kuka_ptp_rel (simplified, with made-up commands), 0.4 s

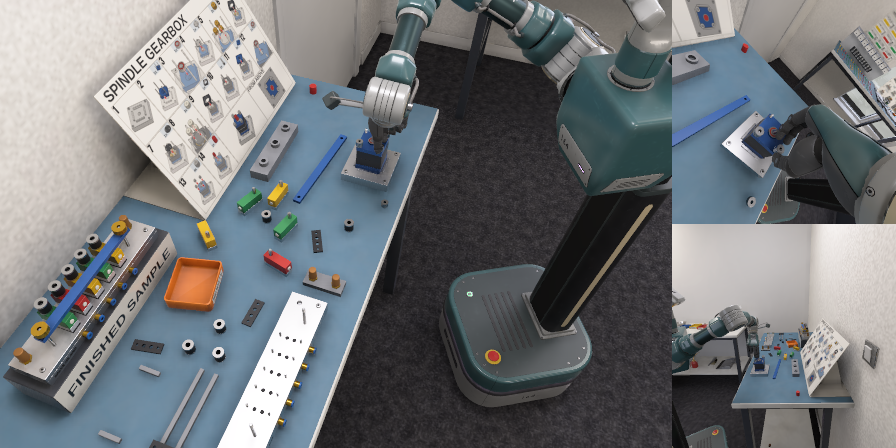R joints 122 22 -121 97 -66 107 -9, 478 -115 114, -1 1 -100, -33 -94 -1, 20, tips 15 29 124, 24 65 125, 7 64 125, -10 40 66, -22 39 60. Torso joints 602. Base. Camera 713 699 915, -11 -60 -79, -99 17 0

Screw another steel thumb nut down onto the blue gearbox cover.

PTP_REL {A1 3.69, A2 9.07, A3 2.15, A4 18.66, A5 -22.91, A6 -11.38, A7 -33.11}
GRIP(19.8)
SET_torso({t1 -1.8})
